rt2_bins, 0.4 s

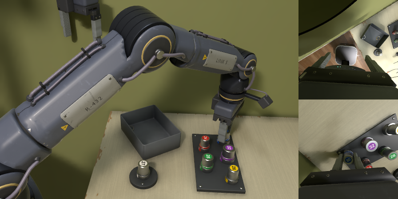R 607 -386 40, -1 0 -100, -99 -11 1, 32. L 446 -11 286, 0 0 -100, 0 -100 0, 110. Camera -46 -632 586, 66 52 -54, 62 -78 0

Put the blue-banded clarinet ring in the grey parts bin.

0 128 128 153 128 128 128 255 128 128 128 128 128 128 0
